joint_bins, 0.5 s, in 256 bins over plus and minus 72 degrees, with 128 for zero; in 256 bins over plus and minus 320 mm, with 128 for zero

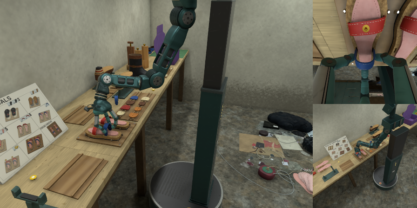R joints -45 21 83 23 -78 164, 335 356 869, -28 -3 -96, -37 -92 14, 41, tips 0 -35 152, 30 17 152, -15 9 147. Torso joints 742. Base. Camera -244 1150 1465, 34 -83 -44, -93 -38 0

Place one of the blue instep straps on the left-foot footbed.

128 128 126 128 130 127 45 128 127 128 130 129 129 128 128 128 128 128 128 128
